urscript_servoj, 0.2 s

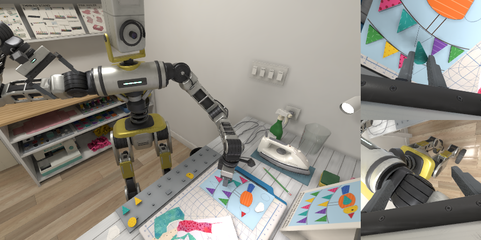R joints 137 96 -72 134 -16 105 -139, 127 -242 1264, -8 55 -83, 48 -71 -52, 110. L joints 15 40 -19 96 43 -97 69, 402 329 822, -1 -1 -100, 77 -64 0, 24. Torso joints 477. Base. Camera 832 -7 1489, -81 24 -54, 29 96 -2
servoj([2.3901, 1.6734, -1.2631, 2.3456, -0.2800, 1.8395, -2.4244]) # right
rq_move(0) # right
servoj([0.2534, 0.6991, -0.3252, 1.6824, 0.7513, -1.6984, 1.1993]) # left
rq_move(198) # left
set_torso([0.477])
set_base([0.000, 0.000, 0.0000])

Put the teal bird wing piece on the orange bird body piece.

servoj([0.3156, 0.6273, -0.2645, 1.5641, 0.6779, -1.7176, 1.4449]) # left
rq_move(221) # left
set_base([0.000, 0.000, 0.0001])
